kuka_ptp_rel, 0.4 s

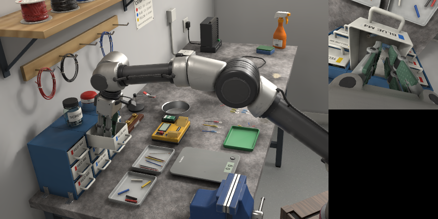R joints 38 46 50 -2 69 7, 823 -621 1083, 19 -18 -97, 70 71 0, 17. Camera 1027 498 1737, -31 -83 -47, -92 39 -8

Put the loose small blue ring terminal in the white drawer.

PTP_REL {A1 0.00, A2 0.01, A3 1.83, A4 -0.03, A5 -1.84, A6 0.08}
GRIP(0.0)
